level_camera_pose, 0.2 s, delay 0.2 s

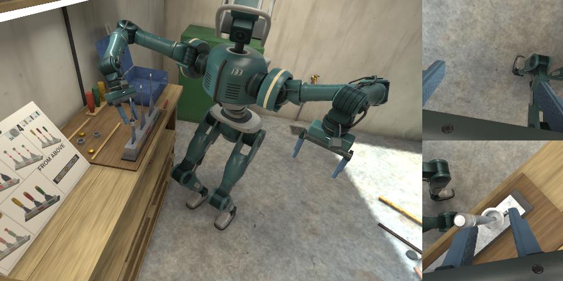R -246 549 790, 40 87 -29, -59 0 -81, 39. L 368 437 507, 0 100 0, -81 0 59, 110. Base. Camera 1481, 8 61 79, 99 -13 0
R439637448540587471441500419039 L592609377500600500419500559110 B500500500

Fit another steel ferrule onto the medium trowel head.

R439619447
